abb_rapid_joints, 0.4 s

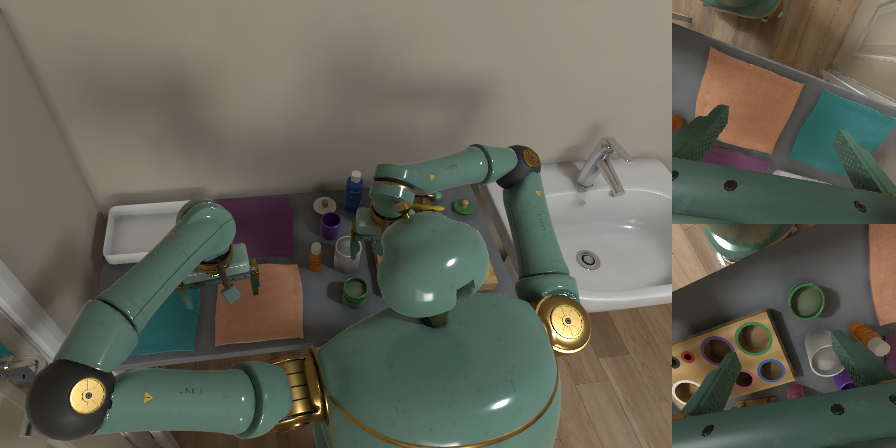R joints 126 15 -77 114 -110 123 -104, 397 -12 156, 0 0 -100, 27 96 0, 95. L joints 31 128 13 134 164 -98 70, 360 313 181, 0 0 -100, 0 100 0, 110. Torso joints 140. Base. Camera -128 279 996, 58 -21 -79, -27 -96 6
T_ROB_R: MoveAbsJ [126.2,14.7,-76.9,113.8,-110.1,122.5,-104.2], vmax, fine, tool0;
T_ROB_R: g_MoveTo 94.8;
T_ROB_L: MoveAbsJ [31.0,127.8,12.8,133.8,163.7,-97.5,70.5], vmax, fine, tool0;
T_ROB_L: g_MoveTo 110.0;
Set_torso [139.6];
Set_base [0.0,0.0,0.0];

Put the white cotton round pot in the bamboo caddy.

T_ROB_R: MoveAbsJ [123.5,12.2,-81.3,104.9,-114.9,120.1,-95.9], vmax, fine, tool0;
T_ROB_R: g_MoveTo 84.8;
Set_base [0.1,0.1,0.0];
